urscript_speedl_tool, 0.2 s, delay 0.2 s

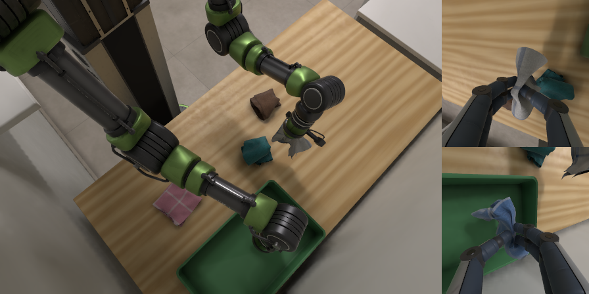R 162 810 51, 32 90 30, 64 -44 63, 1, tips 0 -14 145, 12 4 147, -12 5 147. L 244 774 324, 26 94 22, -71 34 -61, 0, tips 0 11 144, 12 -3 146, -12 -3 147. Base. Camera 1750, 1 94 33, 100 -1 0

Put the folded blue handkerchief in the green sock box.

speedl(in_tool([0.001, -0.033, 0.051, -0.06, 0.00, 0.01]), a=5) # right
rq_move(255) # right
set_thumb([0.000, 0.000, 0.000]) # right
set_index([0.000, 0.000, 0.000]) # right
set_middle([0.000, 0.000, 0.000]) # right
speedl(in_tool([0.000, 0.000, 0.000, 0.00, 0.00, 0.00]), a=5) # left
rq_move(255) # left
set_thumb([0.000, 0.000, 0.000]) # left
set_index([0.000, 0.000, 0.000]) # left
set_middle([0.000, 0.000, 0.000]) # left
set_base([0.000, 0.000, 0.00])
